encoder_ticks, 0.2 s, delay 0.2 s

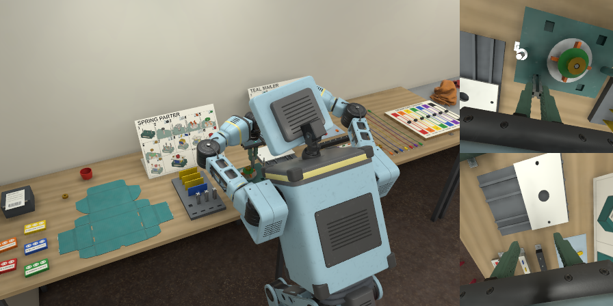R joints 135 31 -89 72 -82 101 -48, 615 -224 980, -1 0 -100, 100 -2 -1, 60. L joints 131 16 -91 85 99 -93 70, 533 35 920, -1 0 -100, 1 100 0, 15. Torso joints 328. Base. Camera -766 738 2002, 74 -33 -58, -42 -91 -1
3588,2405,1031,2863,1121,3194,1505,60,3541,2227,1017,3020,3175,995,2839,15,328,0,0,2048

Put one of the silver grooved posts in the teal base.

3587,2406,1031,2864,1120,3194,1505,60,3535,2228,1013,3022,3171,1000,2840,6,329,0,0,2048
